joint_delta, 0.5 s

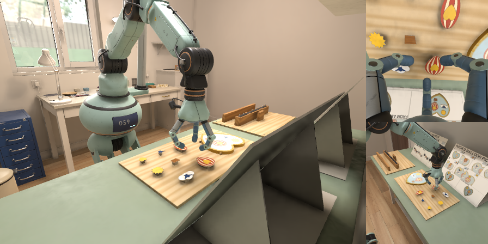R joints 6 45 75 1 53 -70, 584 -66 74, -1 1 -100, 46 89 0, 53, tips 0 -35 136, 30 17 136, -30 17 136. Torso joints 270. Base. Camera 946 -482 335, -66 68 -32, 71 70 1

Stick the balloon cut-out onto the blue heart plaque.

R476566398497535553501t500500500i500500500m500500500
